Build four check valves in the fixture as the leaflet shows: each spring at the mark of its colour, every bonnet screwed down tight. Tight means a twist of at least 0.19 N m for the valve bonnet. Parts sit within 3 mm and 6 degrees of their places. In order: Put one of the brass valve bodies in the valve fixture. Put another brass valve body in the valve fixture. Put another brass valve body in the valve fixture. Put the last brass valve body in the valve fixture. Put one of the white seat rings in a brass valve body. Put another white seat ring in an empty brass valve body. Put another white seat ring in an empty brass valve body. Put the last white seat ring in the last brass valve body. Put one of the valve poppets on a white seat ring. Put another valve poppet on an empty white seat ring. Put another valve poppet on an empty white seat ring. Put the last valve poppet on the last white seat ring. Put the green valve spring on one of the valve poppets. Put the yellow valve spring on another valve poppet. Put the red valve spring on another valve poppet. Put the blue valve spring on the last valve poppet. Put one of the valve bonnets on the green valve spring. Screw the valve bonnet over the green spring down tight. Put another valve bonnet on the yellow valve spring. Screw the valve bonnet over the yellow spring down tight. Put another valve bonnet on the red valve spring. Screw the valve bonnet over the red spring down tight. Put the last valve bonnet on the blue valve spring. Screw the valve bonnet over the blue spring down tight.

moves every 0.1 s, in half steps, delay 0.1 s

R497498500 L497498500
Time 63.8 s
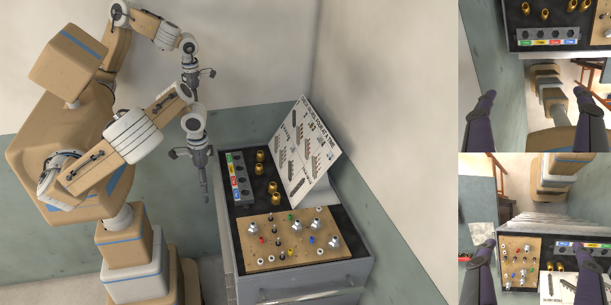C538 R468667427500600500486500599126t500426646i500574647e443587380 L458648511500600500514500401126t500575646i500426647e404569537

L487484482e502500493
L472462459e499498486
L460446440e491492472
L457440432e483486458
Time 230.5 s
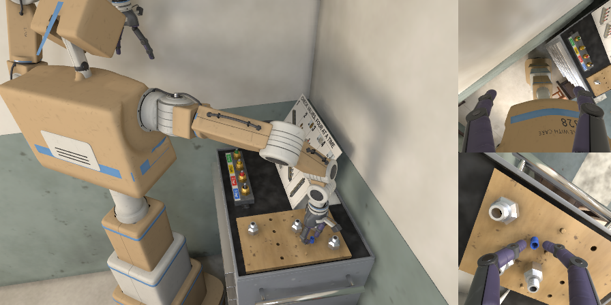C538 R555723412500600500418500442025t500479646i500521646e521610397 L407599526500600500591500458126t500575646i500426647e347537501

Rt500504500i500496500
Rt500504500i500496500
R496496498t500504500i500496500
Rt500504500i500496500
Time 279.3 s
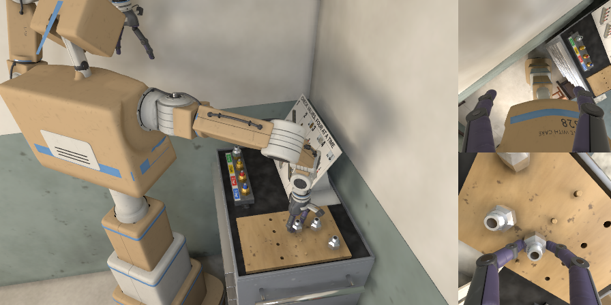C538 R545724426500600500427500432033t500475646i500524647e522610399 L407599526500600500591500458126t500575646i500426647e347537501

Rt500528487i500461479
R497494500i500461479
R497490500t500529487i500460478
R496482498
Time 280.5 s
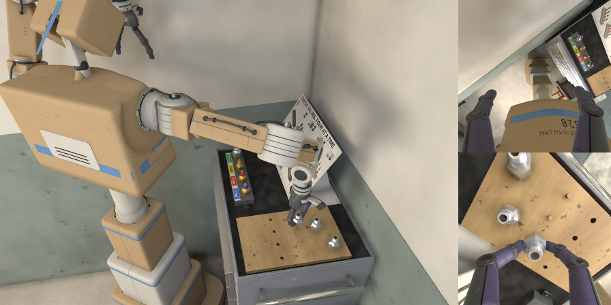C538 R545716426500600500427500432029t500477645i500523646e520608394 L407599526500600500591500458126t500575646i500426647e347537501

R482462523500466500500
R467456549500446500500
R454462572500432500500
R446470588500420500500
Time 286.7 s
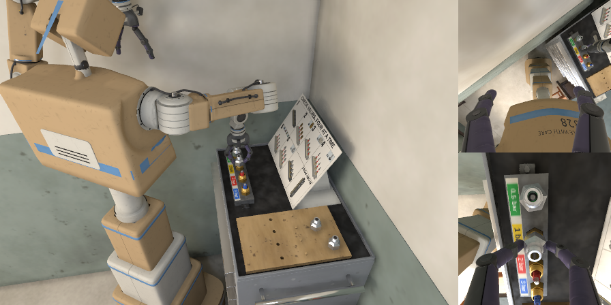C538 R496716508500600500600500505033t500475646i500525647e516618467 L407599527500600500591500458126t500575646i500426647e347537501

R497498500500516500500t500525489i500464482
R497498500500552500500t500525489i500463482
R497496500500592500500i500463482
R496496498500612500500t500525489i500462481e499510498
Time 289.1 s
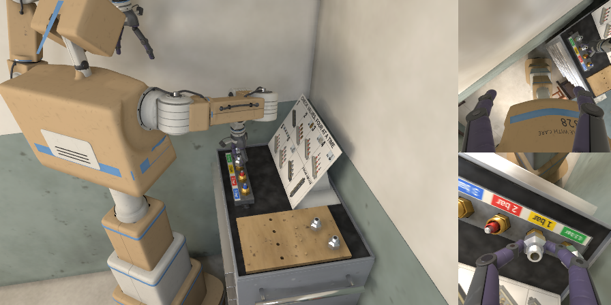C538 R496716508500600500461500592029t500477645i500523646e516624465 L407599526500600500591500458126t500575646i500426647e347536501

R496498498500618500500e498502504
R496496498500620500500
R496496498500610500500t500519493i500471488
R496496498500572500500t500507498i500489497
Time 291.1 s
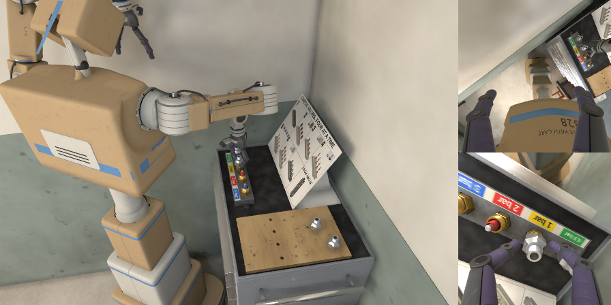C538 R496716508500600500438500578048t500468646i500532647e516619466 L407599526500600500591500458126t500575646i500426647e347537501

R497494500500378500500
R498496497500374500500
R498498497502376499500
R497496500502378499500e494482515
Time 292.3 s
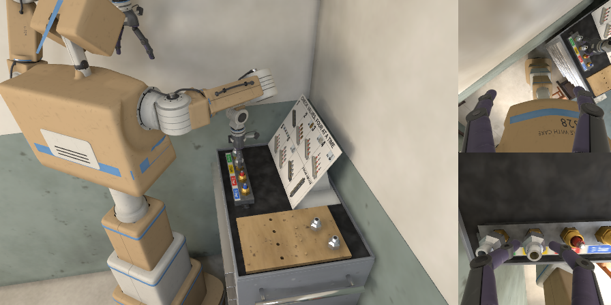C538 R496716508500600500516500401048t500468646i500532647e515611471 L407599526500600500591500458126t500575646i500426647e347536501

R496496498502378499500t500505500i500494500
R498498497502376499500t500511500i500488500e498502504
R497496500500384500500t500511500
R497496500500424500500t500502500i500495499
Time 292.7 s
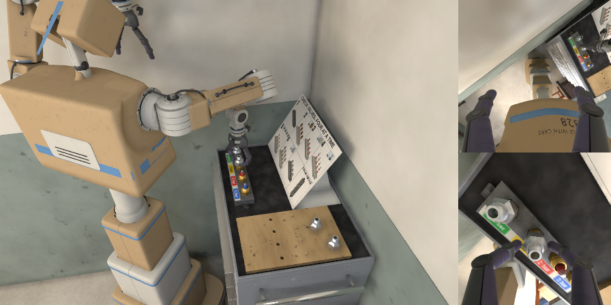C538 R496716508500600500586500448039t500472646i500528647e515611471 L407599526500600500591500458126t500575646i500426647e347537501

R497496500500472500500t500509496i500482493
R496498498500500500500t500520491i500468484
R496498498500514500500t500526488i500462480
R497496500500552500500
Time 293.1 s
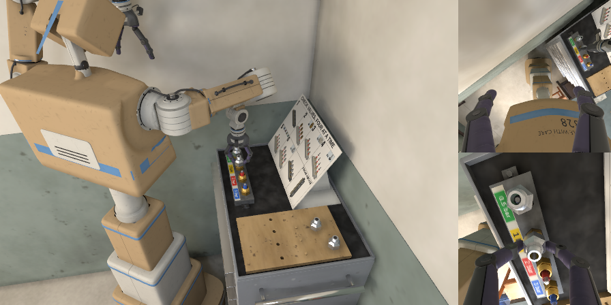C538 R496716508500600500598500479031t500476645i500523646e514610472 L407599527500600500591500458126t500575646i500426647e347537501

R497496500500590500500t500528488i500460480
R497496500500612500500
R497496500500614500500i500460479
R496496498500614500500
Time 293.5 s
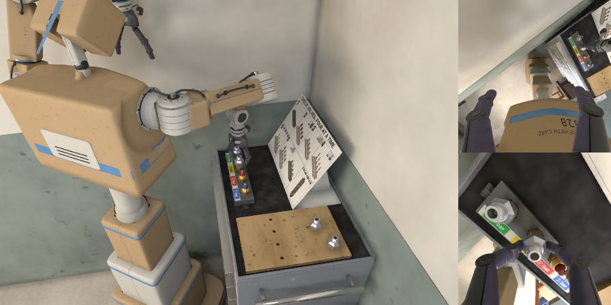C538 R496717508499600500573500432029t500477645i500523646e515613470 L407599526500600500591500458126t500575646i500426647e347537501

R496496498499614498500
R496496498499616498500
R496496498500616500500
R496496498500614500500
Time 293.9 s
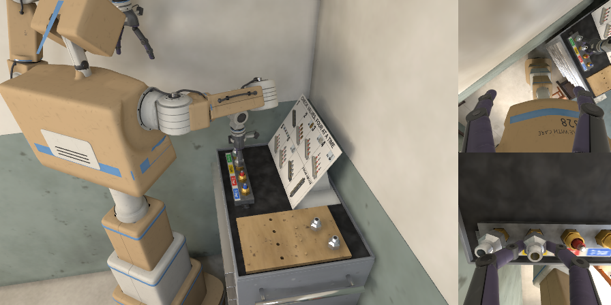C538 R496717508500600500500500400029t500477645i500523646e516617468 L407599527500600500591500458126t500575646i500426647e347537501

R496496498500616500500e499510498
R496496498499616498500
R496496498500616500500
R496496498500616500500
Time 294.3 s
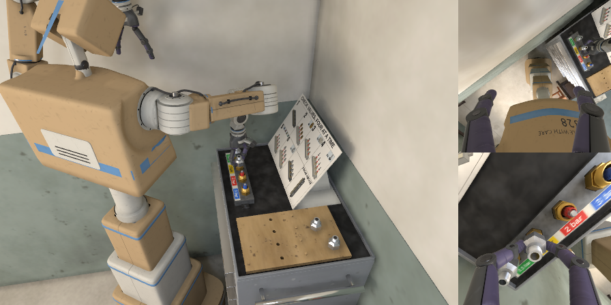C538 R496717508500600500427500432029t500477645i500523646e516620466 L407599526500600500591500458126t500575646i500426647e347536501

R496496498500614500500e499512498
R496496498500614500500
R496496498500614500500
R496496498500616500500e497510500
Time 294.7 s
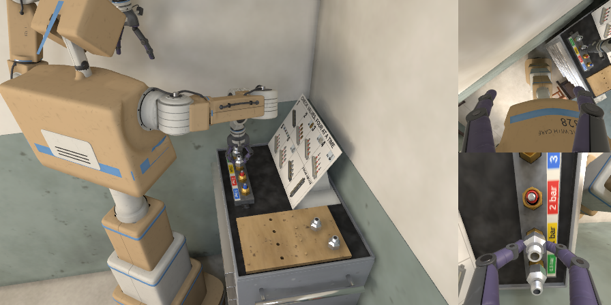C538 R496717508500600500400500506029t500477645i500523646e516623465 L407599526500600500591500458126t500575646i500426647e347537501

R496496498500616500500e498496504
R496496498500616500500
R496496498500616500500e498502501
R496496498500616500500e498496507
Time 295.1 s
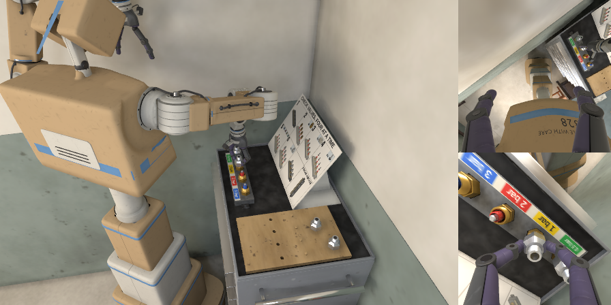C538 R496717508501600500437500577029t500477645i500523646e516624465 L407599527500600500591500458126t500575646i500426647e347537501

R496496498500616500500
R496496498501614502500e498502504
R497496500501616502500
R497496500500616500500e498504501
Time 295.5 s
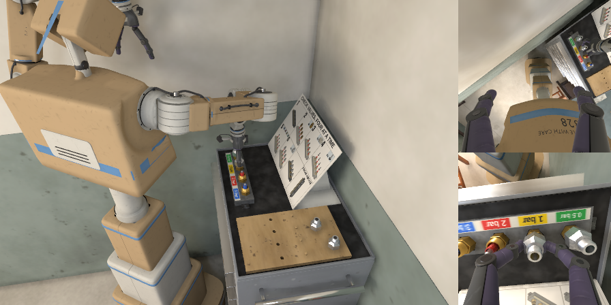C538 R496717508500600500513500599029t500477645i500523646e516624465 L407599526500600500591500458126t500575646i500426647e347537501

R497496500500606500500t500521492i500468486
R497494500500570500500t500507498i500488497
R497494500500530500500t500499500i500501500
Rt500497500i500503500
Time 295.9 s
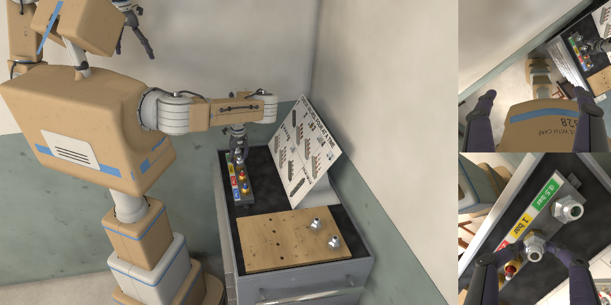C538 R496717508500600500574501567030t500477645i500523646e516626464 L407599526500600500591500458126t500575646i500426647e347537501

Rt500496500i500505500
R496496498t500493500i500507500
Rt500493500
Rt500496500
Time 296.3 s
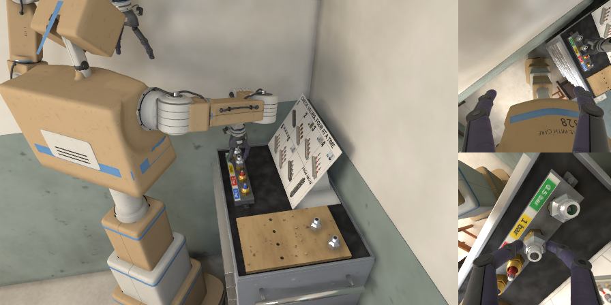C538 R496717508500600500575500566040t500472645i500528646e516626464 L407599527500600500591500458126t500575646i500426647e347537501

R499496498500492500500
R497496500500454500500t500500501
R497496500502414499500
R496498498502390499500
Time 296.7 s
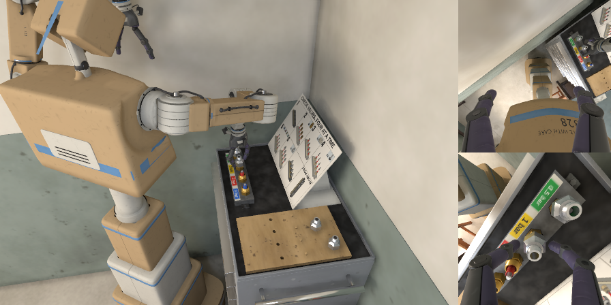C538 R496716508499600500567501574048t500468645i500532646e516625464 L407599526500600500591500458126t500575646i500426647e347537501

R496498498500384500500e498480511
R496496498500384500500
R497496500500386500500
R496498498500386500500
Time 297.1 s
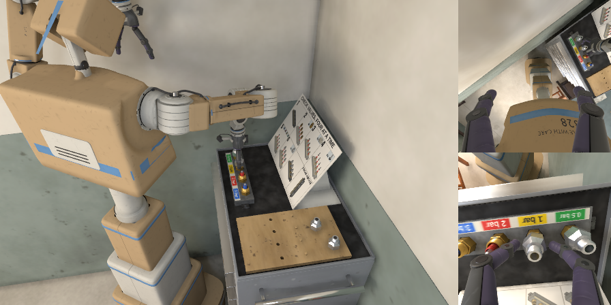C538 R496717508500600500493500600048t500467646i500532646e516622466 L407599526500600500591500458126t500575646i500426647e347537501

R497496500500382500500
R496496498500386500500e497480512
R496496498502386499500
R497496500502384499500
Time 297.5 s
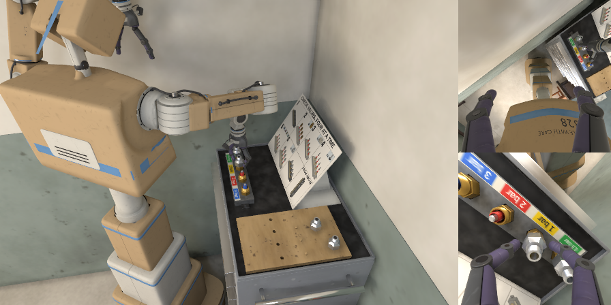C538 R496717508500600500423500564048t500467646i500532646e516619467 L407599526500600500591500458126t500575646i500426647e347537501

R498496497500386500500
R499496498500386500500e493480518
R496498498500386500500
R497496500500384500500
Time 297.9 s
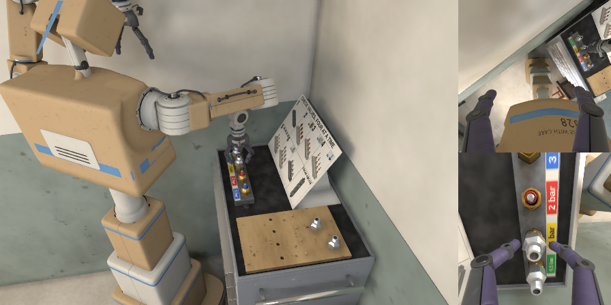C538 R496717508500600500401500486048t500467646i500532646e516615469 L407599526500600500591500458126t500575646i500426647e347537501

R497496500502386499500
R497496500502386499500e496490505
R496496498500384500500
R496498498500386500500e496500505
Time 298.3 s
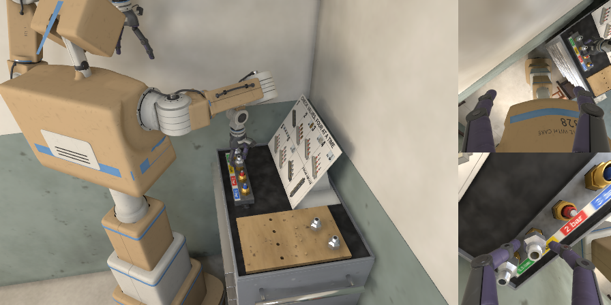C538 R496717508500600500443500418048t500467646i500532646e515612470 L407599526500600500591500458126t500575646i500426647e347537501

R497498500502386499500
R499496498502386499500e500504500
R498496497500386500500
R498496497500384500500e500506500
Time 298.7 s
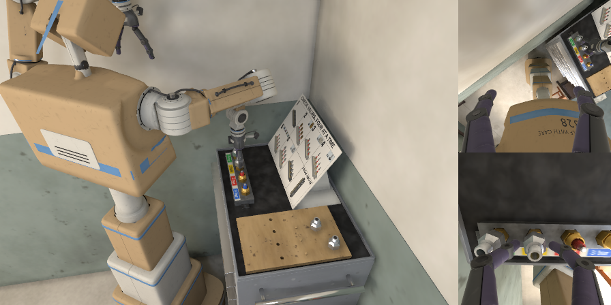C538 R496717508500600500520500402048t500467646i500532646e514611471 L407599527500600500591500458126t500575646i500426647e347536501

R497496500500384500500t500506500i500495500
R497496500500386500500t500512500i500489500e498506501
R497496500502394499500i500489500
R498498497502432499500t500504499i500495499
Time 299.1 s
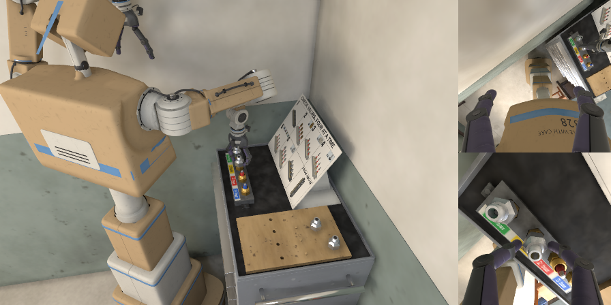C538 R496717508499600500586500449039t500473646i500528646e514611471 L407599526500600500591500458126t500575646i500426647e347537501

R496498498500470500500t500513495i500481493
R496498498500498500500t500523489i500466484
R497498500500516500500t500527487i500461480
R497496500500554500500t500527487i500461480
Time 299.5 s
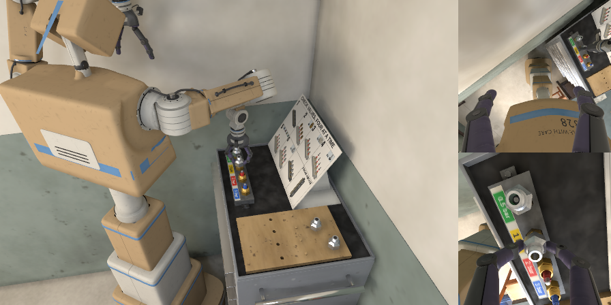C538 R496717508500600500597500477030t500477645i500524646e514611471 L407599526500600500591500458126t500575646i500426647e347537501

R499496498500590500500t500528487i500459479
R498496497500610500500
R498496497500614500500
R496496498499614498500
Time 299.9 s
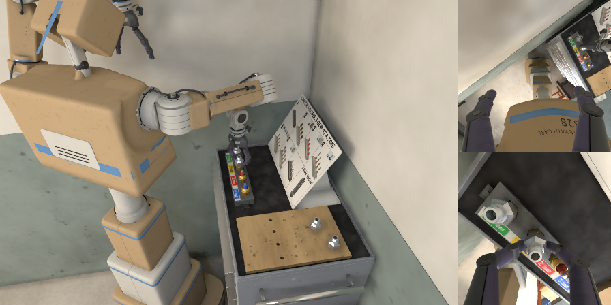C538 R496717508499600500571500430029t500478645i500524646e515614469 L407599527500600500591500458126t500575646i500426647e347537501

R496496498499612498500
R496496498500614500500
R496496498500614500500
R496496498500616500500
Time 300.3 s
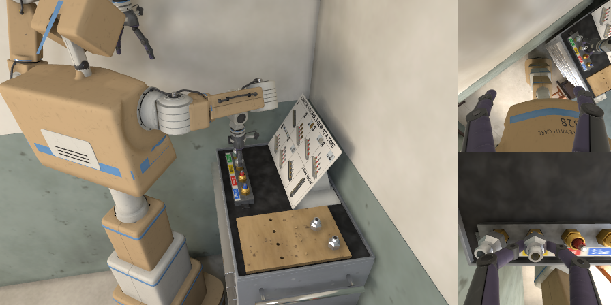C538 R496717508500600500498500400029t500478645i500524646e516618467 L407599527500600500591500458126t500575646i500426647e347537501

R496496498500616500500e498506501
R496496498500616500500
R496496498500614500500
R496496498500614500500
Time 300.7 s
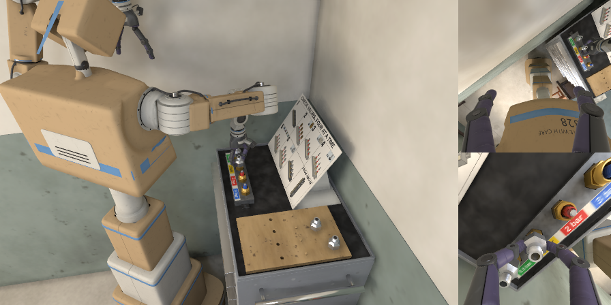C538 R497717508500600500425500434029t500478645i500524646e516620466 L407599526500600500591500458126t500575646i500426647e347537501

R496496498500614500500
R494496499500616500500
R494496499500614500500e495510504
R494496499500614500500
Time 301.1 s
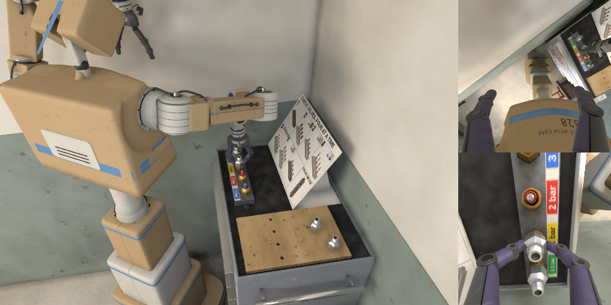C538 R497717508500600500400500508029t500478645i500524646e516624464 L407599526500600500591500458126t500575646i500426647e347537501

R494496499500616500500e498498504
R497496500500614500500e498498504
R496496501500616500500e498498504
R497496500500616500500e500498500
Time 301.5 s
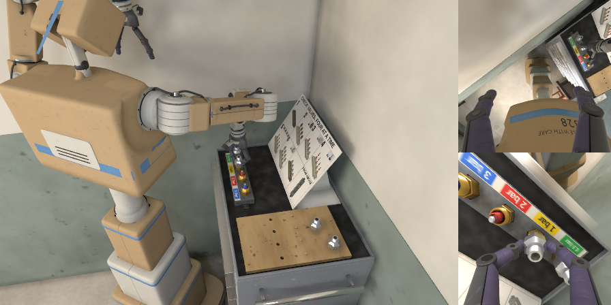C538 R496717508500600500438500578029t500478645i500524646e516625465 L407599526500600500591500458126t500575646i500426647e347537501

R497496500500616500500
R497496500500616500500e500496503
R497496500500614500500
R497496500502612499500
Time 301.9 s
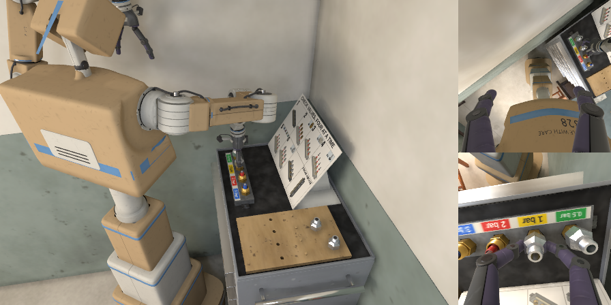C538 R496717508500600499516501599029t500478645i500524646e516625465 L407599526500600500591500458126t500575646i500426647e347537501

R497496500502608499500t500521492i500468486e498512497
R497496500500572500500t500507498i500488497
R497494500500528500500t500499500i500501500
Rt500497500i500503500
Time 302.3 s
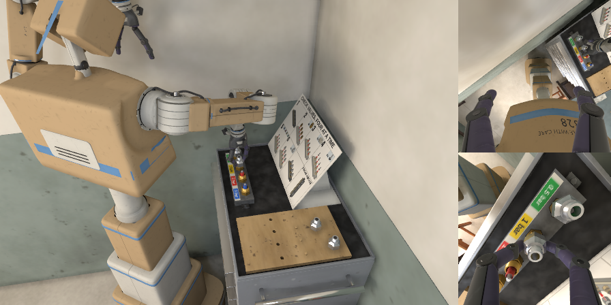C538 R496717508500600500575500566030t500477645i500524646e516626464 L407599526500600500591500458126t500575646i500426647e347537501

Rt500496500i500505500
Rt500493500i500507500
Rt500493500
Rt500495500
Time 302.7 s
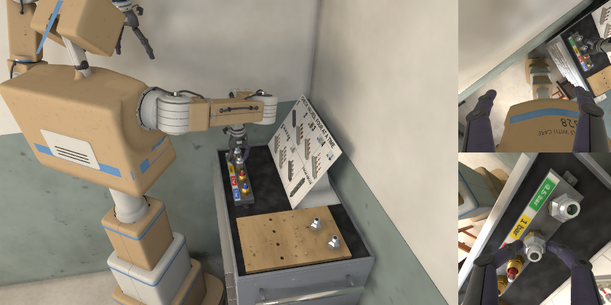C538 R496717508500600500576500565040t500472646i500528646e516626464 L407599527500600500591500458126t500575646i500426647e347537501

Rt500498500
R498498497
hold
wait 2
R496496498500454500500
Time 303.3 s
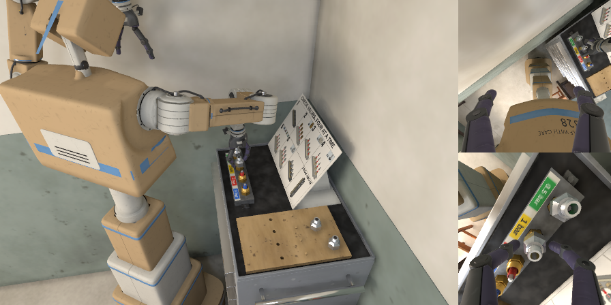C538 R496717508500600500576500565048t500467646i500532646e516626464 L407599526500600500591500458126t500575646i500426647e347537501

R496496498500408500500
R496496498500388500500
R497498500500386500500e500480510
R497498500500386500500
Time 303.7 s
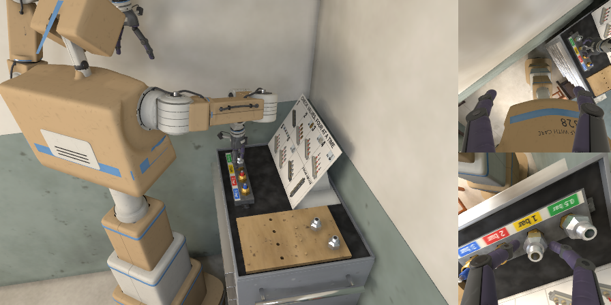C538 R496717508500600500525500597048t500467646i500532646e516625464 L407599526500600500591500458126t500575646i500426647e347537501

R497496500500384500500
R497496500500386500500
R496496498500384500500
R496496498500384500500e497482512
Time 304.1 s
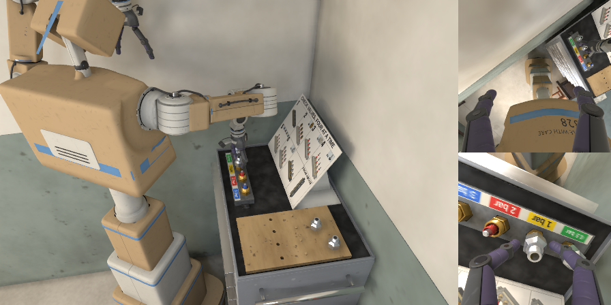C538 R496717508500600500446500584048t500467646i500532646e516621466 L407599526500600500591500458126t500575646i500426647e347537501

R498496497500386500500
R497496500500386500500
R497496500500384500500e495480514
R497498500500384500500
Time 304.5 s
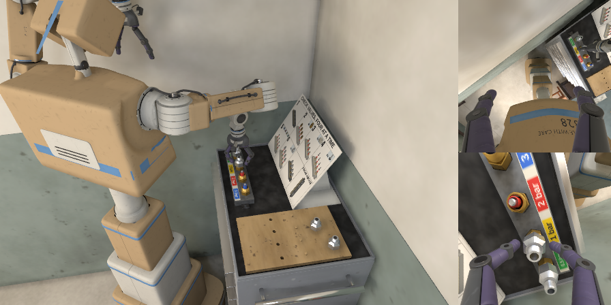C538 R496717508500600500402500518048t500467646i500532646e516618468 L407599526500600500591500458126t500575646i500426647e347537501

R497496500500386500500
R496496498500386500500
R498496497500386500500e494478512
R499496498500386500500
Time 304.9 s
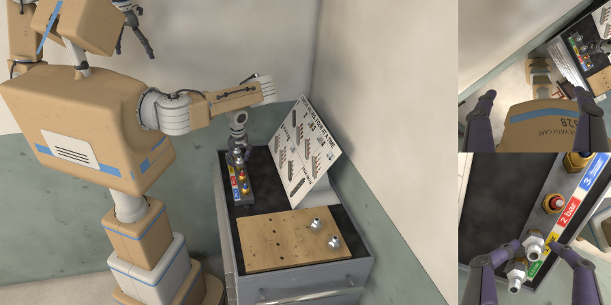C538 R496717508500600500419500441048t500467646i500532646e515614470 L407599527500600500591500458126t500575646i500426647e347537501

R497496500500384500500e496492505
R497498500501386502500e500506500
R498498497500386500500
R497496500502384499500e498498501
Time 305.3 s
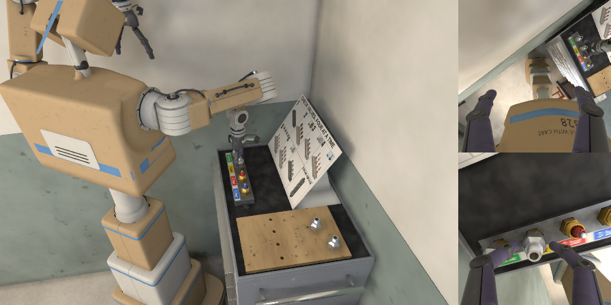C538 R496717508500600499478499402048t500467646i500532646e515612471 L407599527500600500591500458126t500575646i500426647e347537501

R496496498502386499500
R498498497500384500500e500506500
R497496500500386500500t500505501i500495501
R497496500500386500500t500511501i500489501e500506497
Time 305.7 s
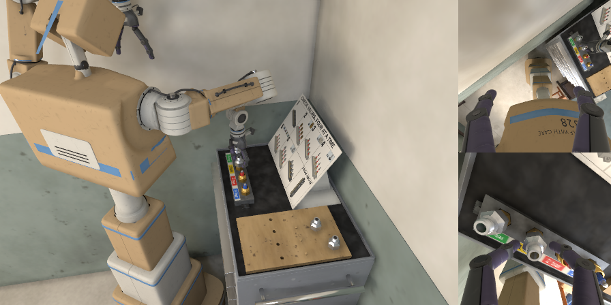C538 R496717508500600500558500418048t500467646i500532646e514611471 L407599526500600500591500458126t500575646i500426647e347537501

R497496500500394500500t500511500i500489500
R498498497500430500500t500504499i500494499
Rt500513495i500482493
R496498498500500500500t500522491i500468486
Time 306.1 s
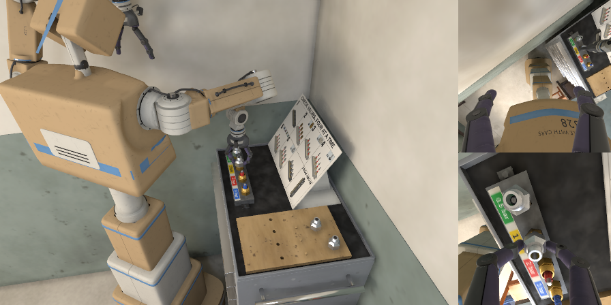C538 R496717508500600500597500475033t500475646i500525647e514611471 L407599526500600500591500458126t500575646i500426647e347536501

R497498500500516500500t500528488i500461480
R497496500500552500500t500528487i500460479
R499496498500590500500t500529487i500459479
R496496498500608500500t500528487i500460479
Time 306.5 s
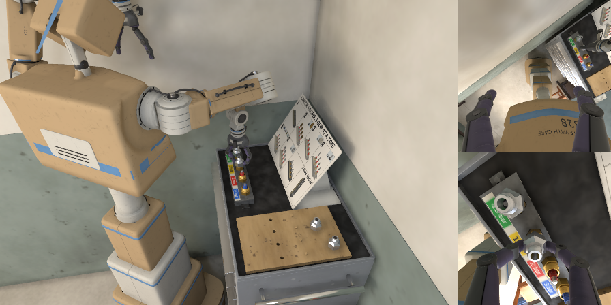C538 R496717508500600500588500453029t500477645i500523646e514612471 L407599526500600500591500458126t500575646i500426647e347536501

R498496497500614500500
R498496497499614498500
R498496497499616498500t500527488i500461480
R498496497500612500500
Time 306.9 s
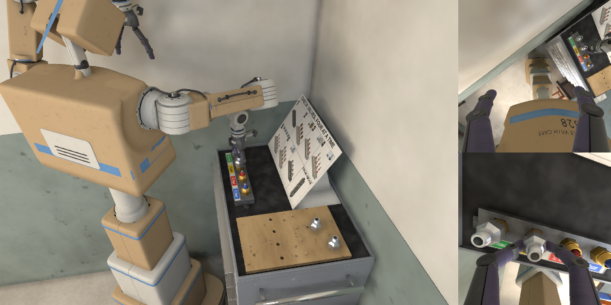C538 R496717508499600500536500407029t500477645i500523646e516616468 L407599527500600500591500458126t500575646i500426647e347536501

R498496497500616500500
R498496497499614498500
R496496498499616498500e497508502
R496498498500616500500
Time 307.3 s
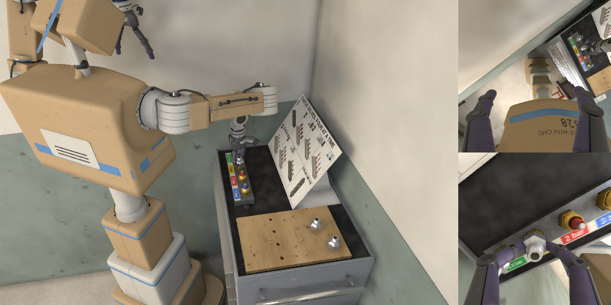C538 R496718508500600500448500415029t500477645i500523646e516620466 L407599526500600500591500458126t500575646i500426647e347536501

R496496498500612500500
R498496497500614500500
R498498497500616500500
R496496498500612500500e497512500
